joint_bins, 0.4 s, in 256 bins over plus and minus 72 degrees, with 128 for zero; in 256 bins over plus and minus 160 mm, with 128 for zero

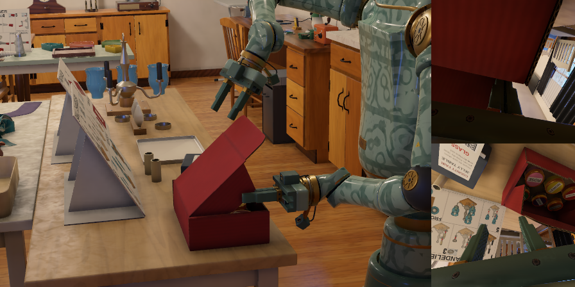R joints 113 36 -116 126 74 -69 81, 473 -98 235, 53 20 -82, -60 77 -20, 52. L joints 21 38 -73 110 -38 -94 131, 448 185 107, 99 15 0, -15 99 -2, 2. Torso joints 364. Base. Camera 587 1633 630, -5 -96 -27, -100 6 -3

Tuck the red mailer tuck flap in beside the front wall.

134 100 133 100 173 126 60 121 128 128 128 128 128 128 128 0 128 128 128 128
